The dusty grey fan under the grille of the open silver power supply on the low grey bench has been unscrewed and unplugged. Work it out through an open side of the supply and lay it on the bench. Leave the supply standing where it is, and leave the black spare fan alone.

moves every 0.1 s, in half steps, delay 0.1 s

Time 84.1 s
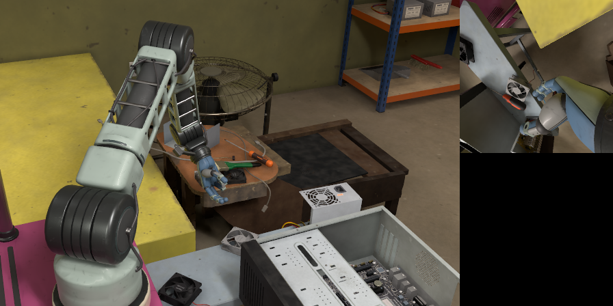C531 R502723579568504426496600502054t512506605i520573605m505573605r491534555l482533550e469609556

hold
hold
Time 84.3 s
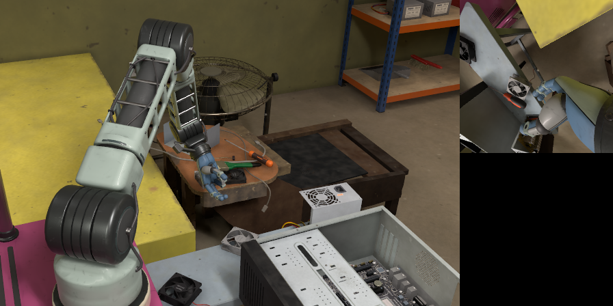C531 R502722580568504426496600502054t512506605i520573605m505573605r491534555l482533550e468608555

hold
hold
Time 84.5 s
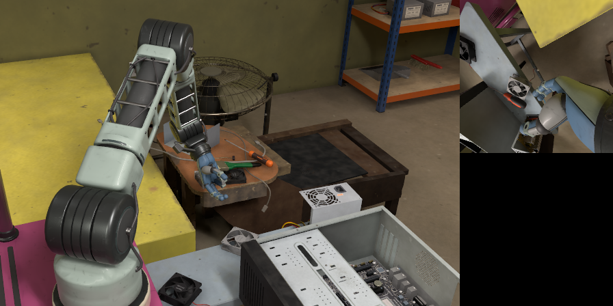C531 R502722580568504426496600502054t512506605i520573605m505573605r491534555l482533550e468608555

hold
hold
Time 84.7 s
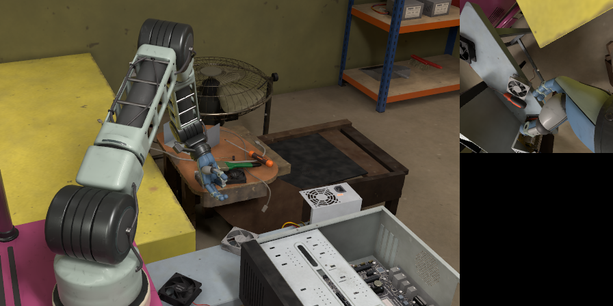C531 R502722580568504426496600502054t512506605i520573605m505573605r491534555l482533550e468608555

hold
hold
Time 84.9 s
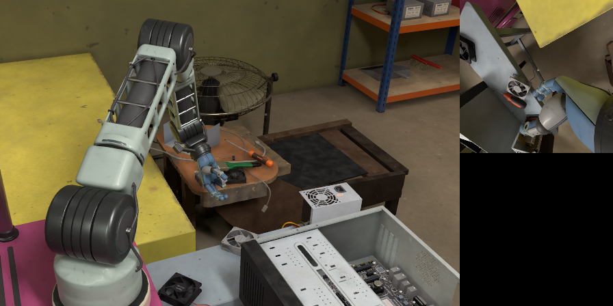C531 R502722580568504426496600502054t512506605i520573605m505573605r491534555l482533550e468608555

hold
hold
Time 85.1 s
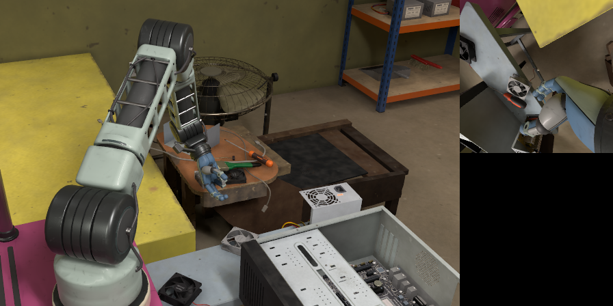C531 R502722580568504426496600502054t512506605i520573605m505573605r491534555l482533550e468608555

done
